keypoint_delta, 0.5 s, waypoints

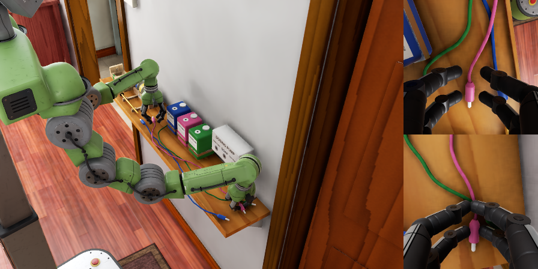R 141 1119 983, -3 96 29, 90 -10 42, 0, tips 18 -6 146, 18 6 146, -18 17 146, -18 -8 146. L -211 1106 1471, 1 100 -5, -97 0 -26, 21, tips 18 19 147, 18 -19 147, -18 -19 147, -18 19 147. Base. Camera 1140, 0 63 78, 100 -1 0

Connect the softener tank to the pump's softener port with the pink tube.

R496498490489504478498507482t500501499i500498499m500495499r500503499 L500500500495500499504500501t500500500i500500499m500500499r500500500 B500500500
